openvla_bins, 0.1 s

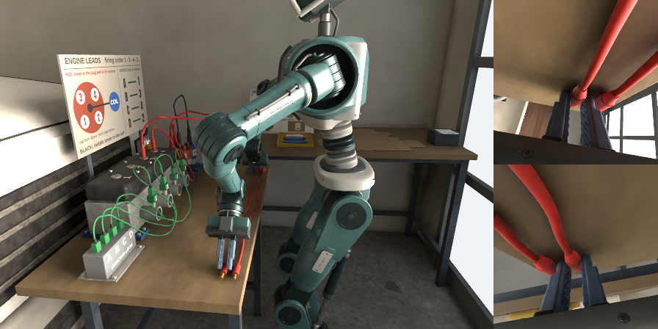R 48 18 1525, 11 44 89, -99 -2 14, 13. L -56 253 817, -8 89 -44, 99 2 -14, 14. Base. Camera 512, -2 -95 -31

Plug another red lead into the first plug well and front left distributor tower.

125 116 124 123 132 134 1 126 117 125 135 122 129 1 128 128 128
